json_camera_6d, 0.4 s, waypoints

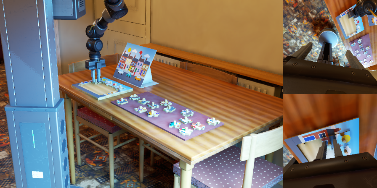R -270 -87 2016, 0 94 34, 79 -21 58, 22. L -442 -445 1680, -1 94 34, 100 2 -4, 110. Base. Camera 1420, 1 -94 -34
{"right": {"position": [-0.270, -0.087, 2.016], "rotation": [-0.617, -0.270, 0.739, 0.787, -0.207, 0.581], "gripper": 0.022}, "left": {"position": [-0.442, -0.445, 1.680], "rotation": [0.047, -0.343, 0.938, 0.999, 0.024, -0.041], "gripper": 0.110}, "base": [0.000, 0.000, 0.000]}

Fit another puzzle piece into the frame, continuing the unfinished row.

{"right": {"position": [-0.265, -0.109, 2.002], "rotation": [-0.617, -0.270, 0.739, 0.787, -0.208, 0.581], "gripper": 0.022}, "left": {"position": [-0.442, -0.445, 1.680], "rotation": [0.047, -0.343, 0.938, 0.999, 0.023, -0.041], "gripper": 0.110}, "base": [0.000, 0.000, 0.001]}
